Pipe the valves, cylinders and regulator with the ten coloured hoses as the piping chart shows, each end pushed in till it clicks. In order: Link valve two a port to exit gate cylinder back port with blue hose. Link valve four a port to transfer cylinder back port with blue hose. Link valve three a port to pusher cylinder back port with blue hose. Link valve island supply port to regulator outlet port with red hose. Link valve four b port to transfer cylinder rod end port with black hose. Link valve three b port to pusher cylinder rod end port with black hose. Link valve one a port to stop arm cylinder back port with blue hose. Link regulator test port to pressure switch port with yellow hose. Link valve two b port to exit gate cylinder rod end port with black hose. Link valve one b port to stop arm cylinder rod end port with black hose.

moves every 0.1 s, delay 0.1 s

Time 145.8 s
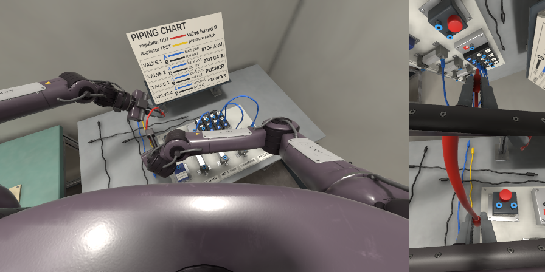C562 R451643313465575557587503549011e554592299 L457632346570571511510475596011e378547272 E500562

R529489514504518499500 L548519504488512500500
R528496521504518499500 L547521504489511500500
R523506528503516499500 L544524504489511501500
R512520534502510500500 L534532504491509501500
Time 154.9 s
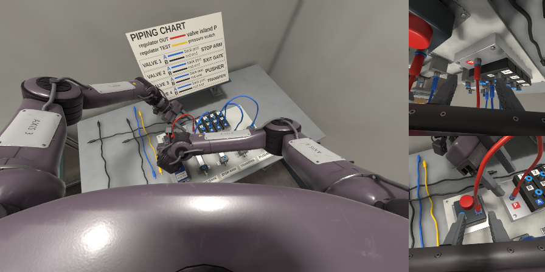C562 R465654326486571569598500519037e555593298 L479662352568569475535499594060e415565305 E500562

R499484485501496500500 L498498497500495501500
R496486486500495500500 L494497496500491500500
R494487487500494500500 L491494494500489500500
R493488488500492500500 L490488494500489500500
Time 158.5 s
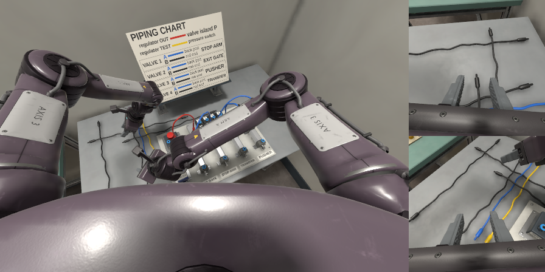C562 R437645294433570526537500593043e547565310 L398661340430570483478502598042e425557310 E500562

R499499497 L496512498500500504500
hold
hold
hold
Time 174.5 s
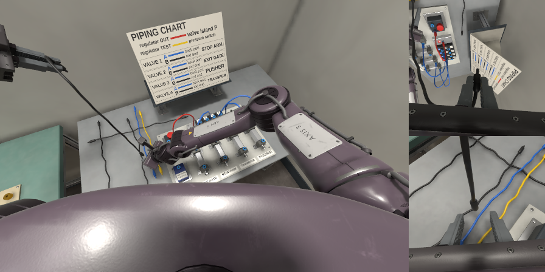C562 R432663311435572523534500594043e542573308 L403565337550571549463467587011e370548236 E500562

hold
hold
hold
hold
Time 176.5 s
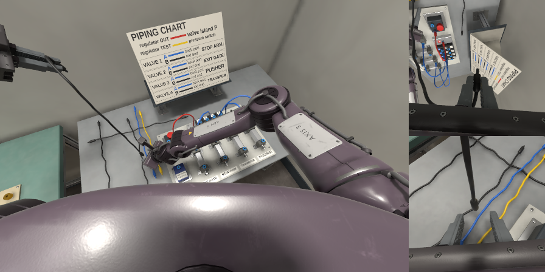C562 R432663311435572523534500594043e542573308 L403565337550571549463467587011e370548236 E500562

R483498503
R487498503
R493498502
hold
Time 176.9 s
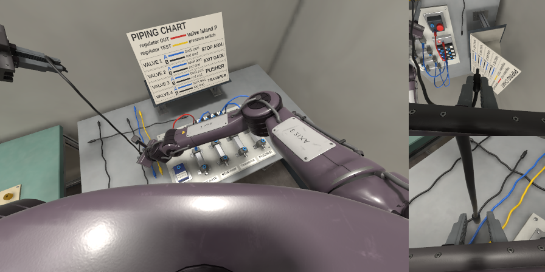C562 R426663312435573523534500594032e538575306 L403565337550571549463467587011e370548236 E500562

R501498499
R501498499500500500468
hold
hold
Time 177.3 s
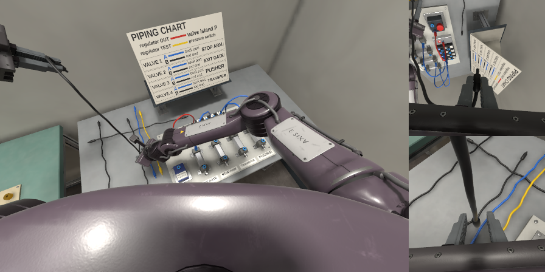C562 R425663313435573523534500594032e537575306 L404565337550571549463467587011e370548236 E500562

hold
hold
hold
hold
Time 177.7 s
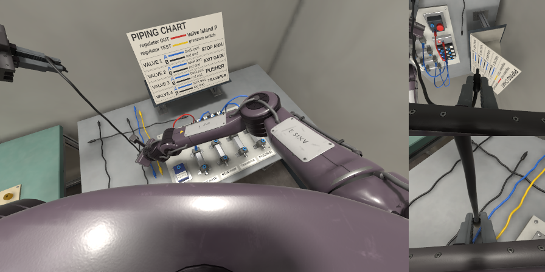C562 R425663313435573523534500594011e537575306 L403565337550571549463467587011e370548236 E500562

hold
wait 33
R511497492500499500500 L512505502498502500500
R523494485500498501500 L524511507497504500500
R535492480500497501500 L537517511496505500500
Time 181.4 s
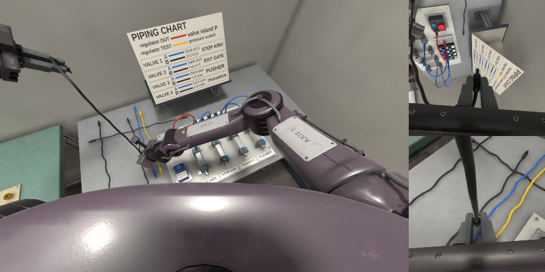C562 R428662311435573523533500594011e539575306 L407567339551572547465468588011e371547238 E500562

R542490475500496500500 L545522513495506499500
R545489473501496500500 L547524514495507499500
R545490472500496500500 L546524514495508499500
R544490471500495500500 L546524513495507499500
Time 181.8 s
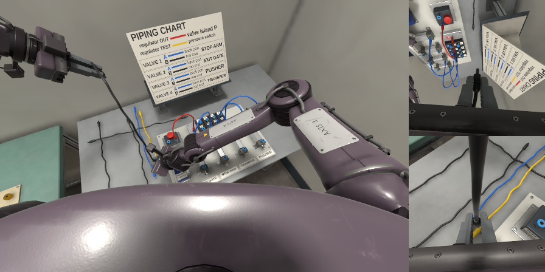C562 R446658300434572519528500596011e553570310 L425577345556575536473475593011e370544247 E500562

R543489472500495500500 L546524513495507500500
R544489472500496500500e539493497 L546524514495507500500e513493541
R545490473500496501500e551505489 L546524514495507499500e515494542
R548491479500497501500e562512478 L546523514496507499500e519497541
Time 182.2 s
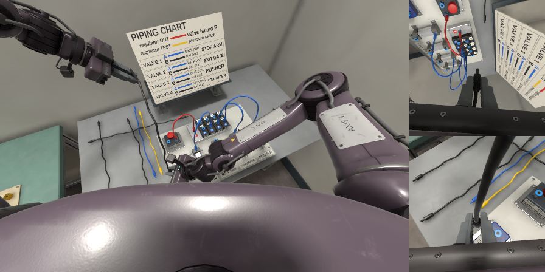C562 R465653288432572515521500598011e570565311 L445588352560577523484484597011e375541263 E500562

R550492487500498500500e567512468 L546523513495507499500
R550495499e567507460 L546523514495507499500
R550498510e563500454 L545524514496507500500
R550499517e554491454 L544526514496506500500
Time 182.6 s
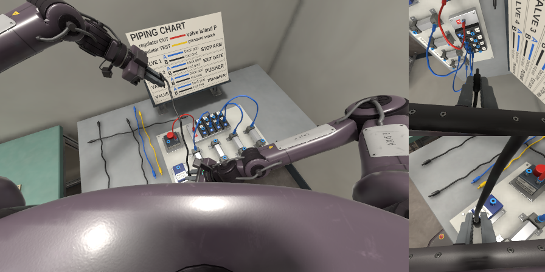C562 R486650285432572513519500598011e598569298 L464599359563577510495491600011e383541281 E500562

R549500520500501500500e542482461 L543528514496505499500
R548500521500502500500e534481462 L541529513497504499500
R548500522500502500500e529484460 L540530514498504500500
R548500523500503500500 L539531513498503500500
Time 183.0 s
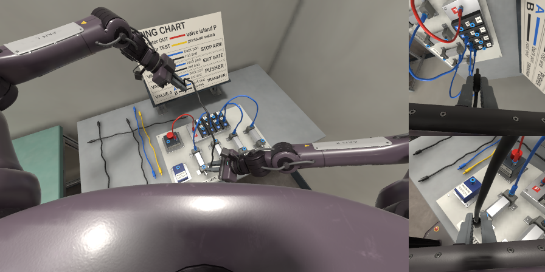C562 R507650294432572514521500598011e618563278 L482612365564577500503498600011e398544297 E500562

R547498524500505500500 L539532513499502500500
R545496527500508500500 L538533512499502500500
R543494529500512500500 L538534511499502500500
R541491532500515500500 L537535508499501500500
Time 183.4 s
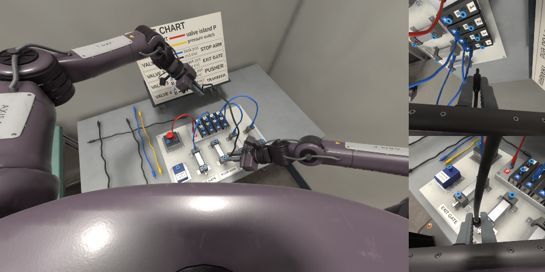C562 R527649306433572521530500595011e627557262 L499627371564577495508501600011e417551308 E500562

R539492532500517500500 L535536504500501500500
R537498531500517500500 L534538500
R532507528500516499500 L532538498
R519518516501510499500 L525534497
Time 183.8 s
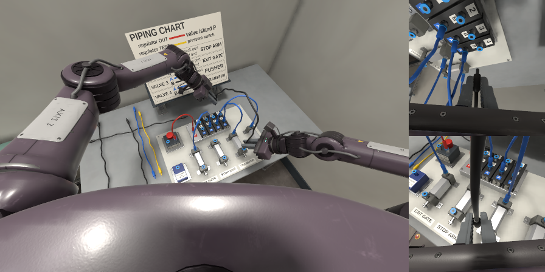C562 R544648321440572536553501585011e630553252 L516643373563577493509502600011e437560312 E500562

R505525505501503500500 L515529497
R499524500 L506523498
R497519498 L500518498
R498510498 L498510498
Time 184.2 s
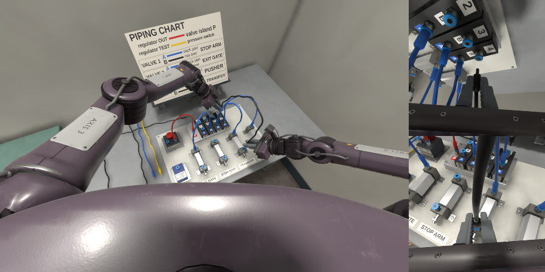C562 R547658323442571540557500582011e628556256 L522656373563577493509501600011e451569309 E500562

hold
hold
hold
L498498497
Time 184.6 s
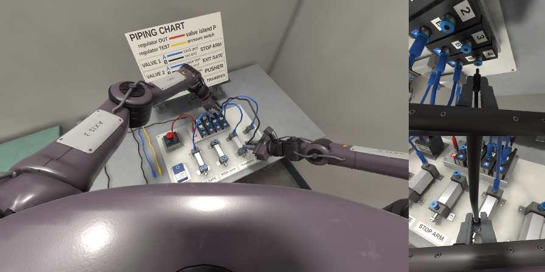C562 R547659323443572540557500582011e628557258 L522658373563577493509501600011e454571309 E500562

hold
R498499499
R497499499
Re498499507
hold
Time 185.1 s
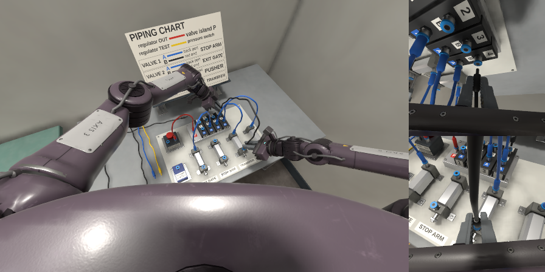C562 R547659323443572540557500582011e628558258 L522658373563577493509501600011e454570309 E500562

hold
hold
R499503498 L497502497
R499506498 L496505497
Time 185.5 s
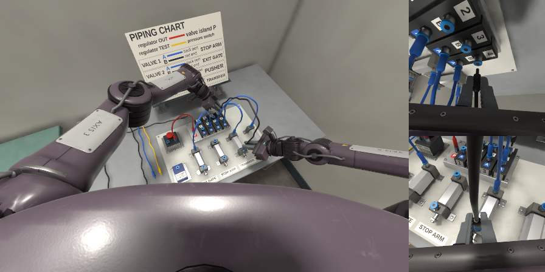C562 R547659323443572540557500582011e628557259 L522658373563577493509501600011e454570309 E500562

R499507498 L497506497
R499506498 L498505497
R499505499 L498505496
R500505498 L498504497
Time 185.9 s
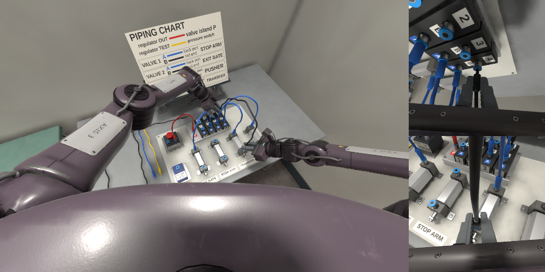C562 R547662323442571540557500582011e627558260 L521660373563577493509501600011e456572308 E500562

R500504498
hold
hold
L498505497e505504497
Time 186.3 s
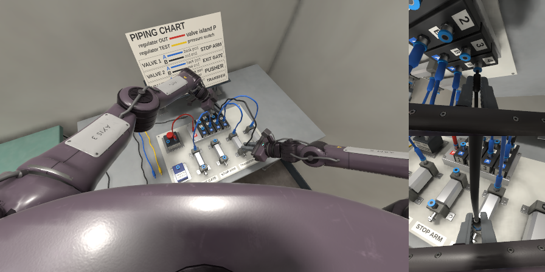C562 R547663324442571541557500582011e627559262 L521661374564577493509501600011e458573308 E500562

L498508497e506506496
L498508497e506507496
L498510497e506508496
R500505499 L498512497e506509495
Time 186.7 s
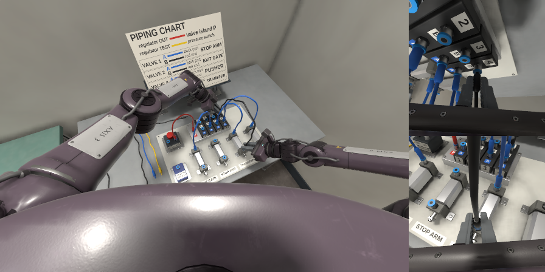C562 R547663324442571541557500582011e627559262 L522662374564576493509501600011e459574307 E500562

R500508499 L498512497e507509494
R500509498 Le505507495
R500510498
R500511499 L498505497e495499502
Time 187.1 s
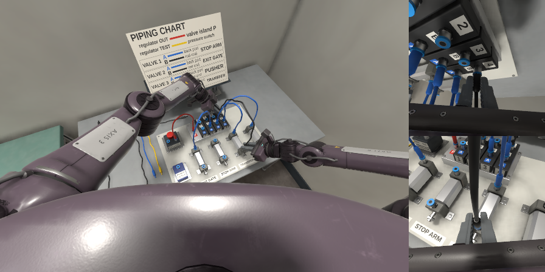C562 R547664325442571541557500582011e627560264 L522664375565576493509501600011e460576307 E500562

R500512499 L498501497e489494505
L498499497e493495503
Le498498501
R501504498
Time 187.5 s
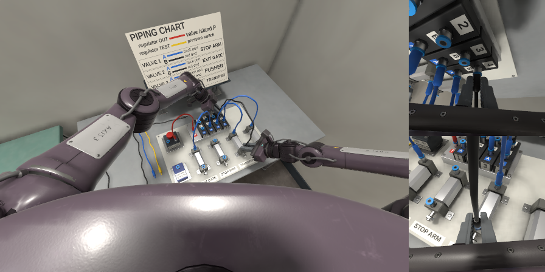C562 R546665324442570540557500582011e626560263 L521663374564577494509500600011e457574308 E500562

R501500498
R500499498
hold
hold
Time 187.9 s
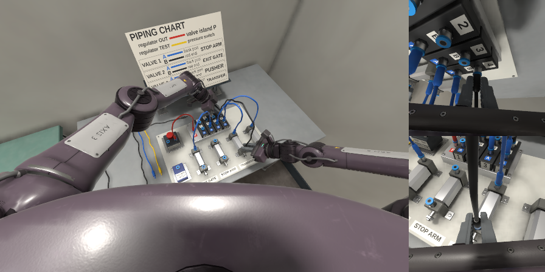C562 R547665323442571540557500582011e626559262 L522663373564577493509501600011e456573307 E500562

R500498498 L498498497
L498497497
R500497498
hold
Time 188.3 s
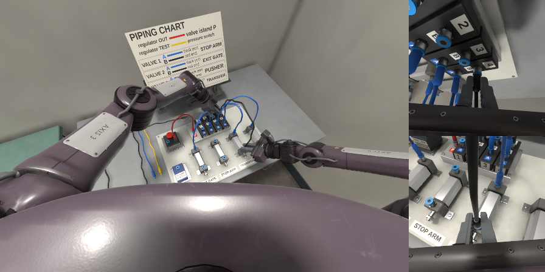C562 R547665323442571540557500582011e626559262 L521663373563577493509501600011e456573307 E500562

R500498498
R500499498 L498498497
hold
hold
R500499498500500499513 L498498497500500500513
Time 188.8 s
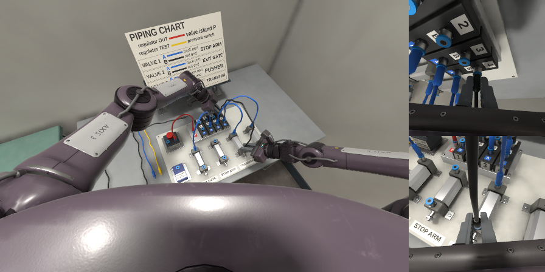C562 R546665323442571540557500582011e626560262 L521663373563577493509501600011e456573307 E500562

hold
hold
hold
hold
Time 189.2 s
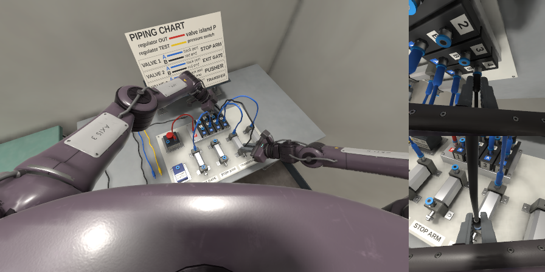C562 R546665323443571540557500582011e626560262 L521663373563577493509501600015e456573307 E500562

hold
hold
hold
hold
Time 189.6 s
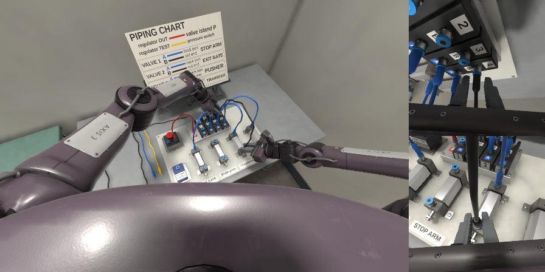C562 R547665323443572540557500582022e626560262 L521663373563577493509501600024e456573307 E500562

hold
R500498499 L497498497
R506490495 L489489498
R513481489 L480478500
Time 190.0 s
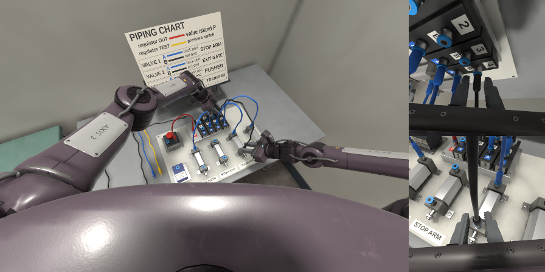C562 R547664322443572540557500582024e626559262 L521663373563577493509502600024e456573307 E500562

R516472480500498500500 L470467500501500500500
R513467473500496500500 L463462498502502502503
R498471469500491500500 L455465498504504507500e463463504
R481479467500486501503 L451472497506506511500
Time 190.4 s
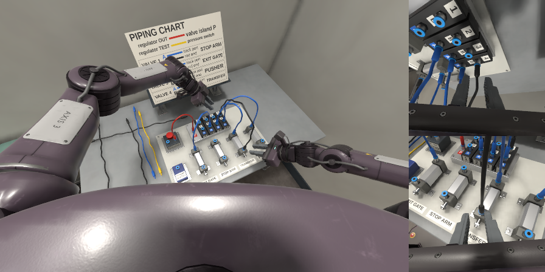C562 R553652314441572538554499584024e631553246 L507649374561579494510499599024e437562311 E500562

R469486467499483501500 L451480496507507513500
R464490468499482500504 L452485496508507515504
R462491468500482500500 L452486496509507516500
R461492468500482500500 L452485496509508515500
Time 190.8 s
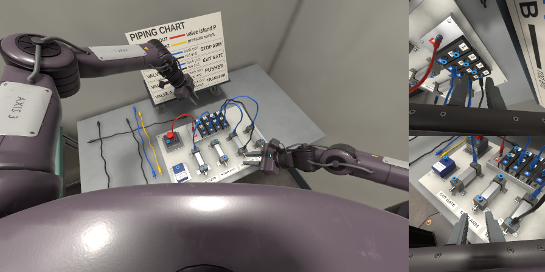C562 R540646300433571521531500595028e631551242 L486640373543590499521491597028e424546310 E500562

R459492467500483500500 L452485495508508515500
R458492469500483501500 L452485496508508515500e486480492
R456491472500484501503e490508543 L453484497509508515500e483487491
R454489477500486500500 L453485497509507516503e481488489
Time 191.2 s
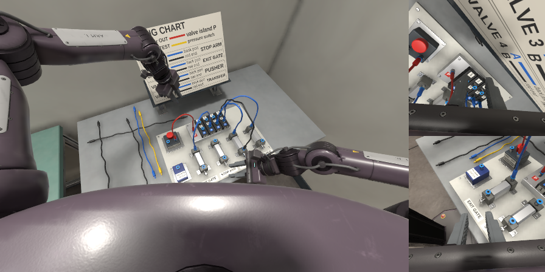C562 R523643286429571503505500600031e630554253 L466634371522597508536484592028e416535307 E500562

R452488484500489500500 L452487497509507516500e482490489
R451488489499492500500 L452489497509508515504e483492489
R451487496500496500500 L453494496509508515500e482498489
R451485503500499501504 L453500496509507515504e479508489
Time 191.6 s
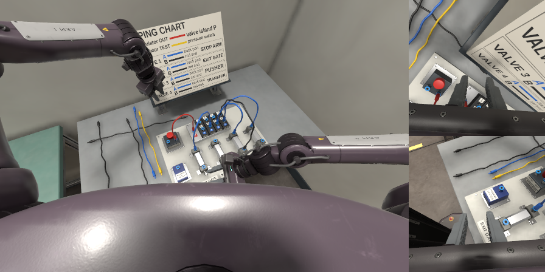C562 R502638280430571492490501599031e621558275 L445629370501598520550482585032e406530301 E500562

R451485508500502501500 L454508496509507515500e478517489
R451485512500504500500 L454515497509507515500e482515490
R452485514500505500500 L455524497509507515500e485518492
R453485515501505501504 L457530497509507515504e483527490
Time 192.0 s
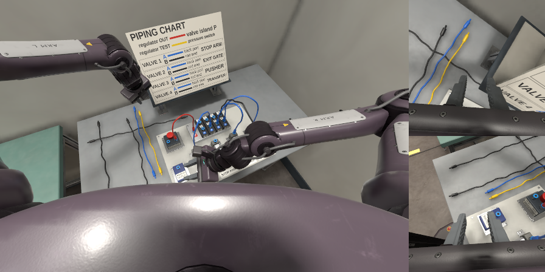C562 R481632284430571494493501600035e604562295 L425634369482592534563484576033e397535295 E500562

R453485515501505501500 L459536496508507514500e484531490
R454484515500505500500 L461537497508507513500e486530489
R454484515500505500500 L461537497509506513500e488529488
R455485514501505501504 L461537497509506513504e490528488
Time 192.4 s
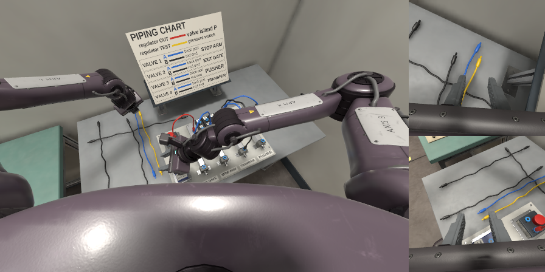C562 R460626291429571500501501600039e584562307 L407649368468582547573490567037e390546289 E500562

R456485514501504501500 L462536497509507513500e492529487
R458486513500504500500 L465535497508507513500e495529489
R467489510500504500500e467501504 L472527498507505510500e499525493
R478492507 L482518499505504507500e501518496
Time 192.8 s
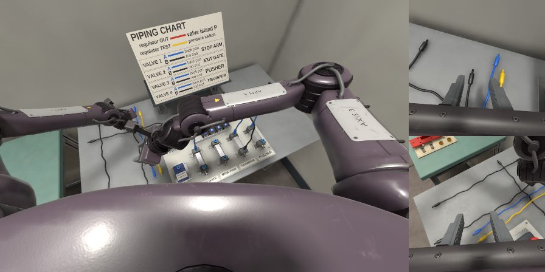C562 R440620297429570504507501600043e564560312 L391666367458569559580498560041e386558283 E500562

R490495503 L492509499
hold
L502498500501500500500
hold
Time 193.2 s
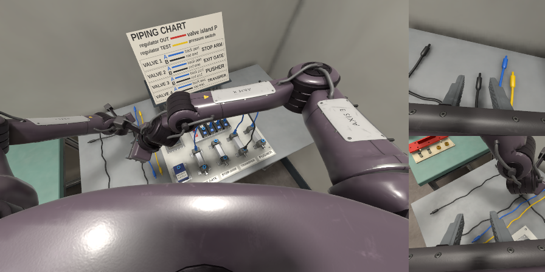C562 R436619299429570505508501600043e559560312 L387669367456565562582500558041e386563282 E500562

R501499499500501500500 L501499499
hold
L500505502500501500488
L498515508500504501500e509514506
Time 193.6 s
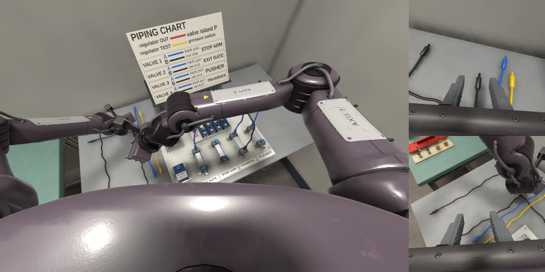C562 R436618299429570506509501600043e558560313 L387670367456565563582499558041e386563282 E500562

L497522511500505501479e512521506
L497523511501504500500
L498520508501503500500
L500516503500502500500
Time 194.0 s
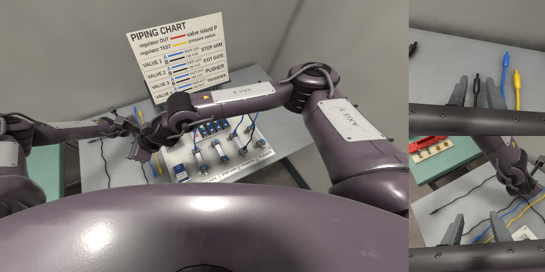C562 R436619299429570506509501600043e558560312 L385680372460564565585500553023e390570284 E500562

L501512499
L501507498
L501503499
hold
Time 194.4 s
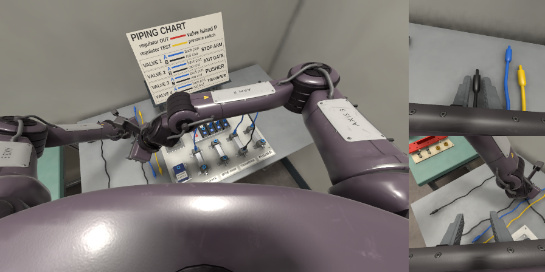C562 R436619299429570506509501600043e558561313 L385684373461564566586500551020e393574286 E500562

R500500500
hold
L500502499500500500480
hold
